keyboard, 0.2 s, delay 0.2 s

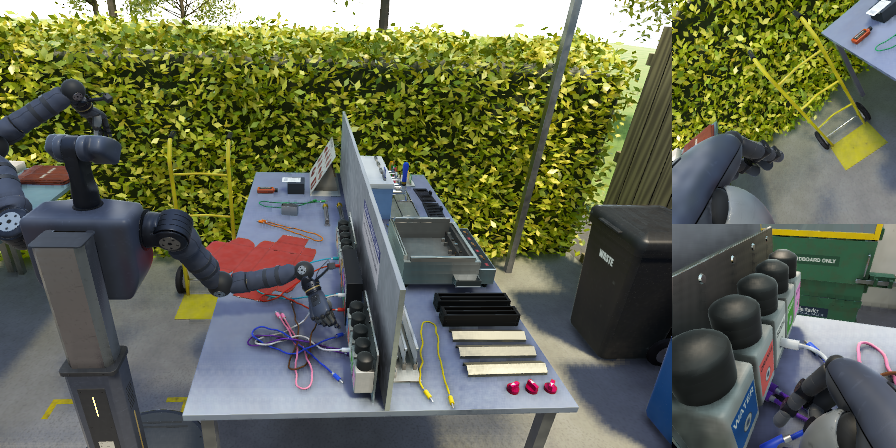R 45 1012 1224, 58 81 0, 1 -1 -100, 3, tips 4 34 122, 17 59 125, 7 45 62, -11 43 56, -22 42 51. L -867 492 1628, 0 100 0, 6 0 -100, 96, tips 15 12 123, 21 -106 124, 4 -106 125, -13 -107 122, -28 -104 102. Base. Camera 1081, 2 45 89, 100 -4 0

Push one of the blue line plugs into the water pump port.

R> x3 thumb 0 2 1 index 0 -2 1
